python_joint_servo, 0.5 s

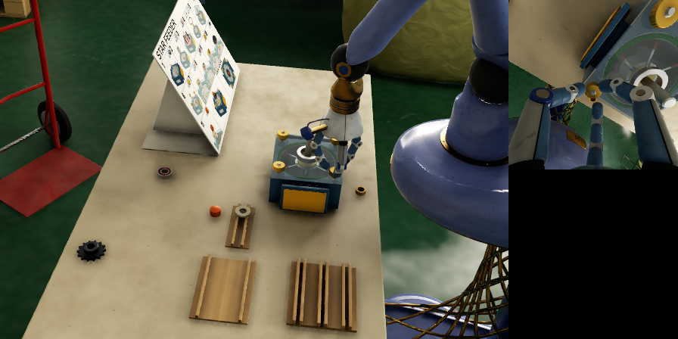R joints -58 23 -40 138 32 29 62, 340 114 109, -1 0 -100, 34 -94 0, 29, tips 0 -21 145, 20 6 144, -17 18 146. Torso joints 592. Base. Camera 187 1270 980, 22 -76 -61, -95 -31 4
arm.servo_j([-1.018, 0.397, -0.698, 2.407, 0.556, 0.499, 1.081])
arm.gripper.move(0.029)
arm.move_thumb(0.000, -0.021, 0.145)
arm.move_index(0.020, 0.006, 0.144)
arm.move_middle(-0.017, 0.018, 0.146)
torso.move(0.592)
base.move(0.000, 0.000, 0.000)

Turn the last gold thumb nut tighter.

arm.servo_j([-0.788, 0.239, -0.654, 2.412, 0.282, 0.565, 0.354])
arm.gripper.move(0.035)
arm.move_thumb(0.000, -0.025, 0.146)
arm.move_index(0.022, 0.012, 0.146)
arm.move_middle(-0.022, 0.013, 0.146)
